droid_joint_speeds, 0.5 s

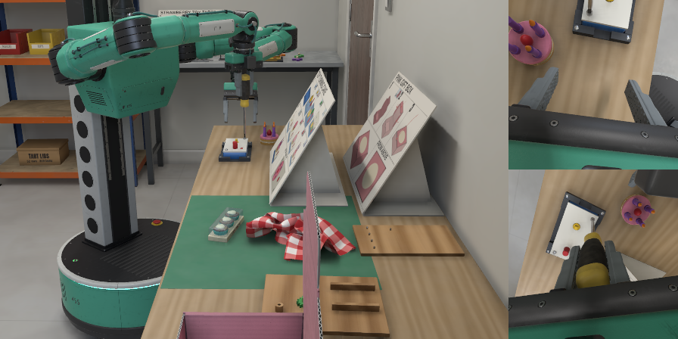R joints 107 11 -92 93 107 -90 -80, 524 58 183, 0 0 -100, 31 95 0, 29. L joints 93 56 -97 137 73 -60 32, 452 126 69, 29 -40 -87, -81 -59 0, 85. Torso joints 468. Base. Camera 1686 -1381 582, -58 74 -34, 79 61 -1

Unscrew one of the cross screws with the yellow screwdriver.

[0.06, -0.01, -0.03, -0.02, 0.06, 0.00, 0.40, 0.99, 0.00, 0.00, 0.00, 0.00, 0.00, 0.00, 0.00, 0.23, 0.001, 0.000, 0.000, 0.000]
